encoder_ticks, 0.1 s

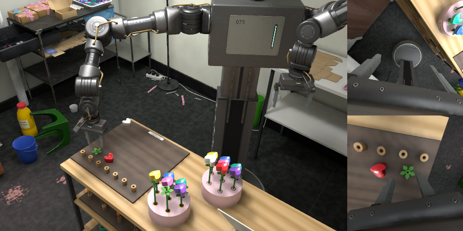R joints 88 77 -127 83 -52 4 -69, 364 -644 74, -1 0 -100, -23 -97 0, 51. L joints 128 14 -121 136 -51 12 -153, 364 130 321, 0 0 -100, 0 -100 0, 110. Torso joints 889. Camera 1430 -232 1043, -80 -6 -60, -7 100 0
3050,2921,606,2994,1457,2092,1264,51,3504,2209,677,3600,1472,2189,302,110,889

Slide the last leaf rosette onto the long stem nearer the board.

2966,2915,658,2968,1491,2088,1249,51,3505,2210,678,3601,1472,2190,303,110,888
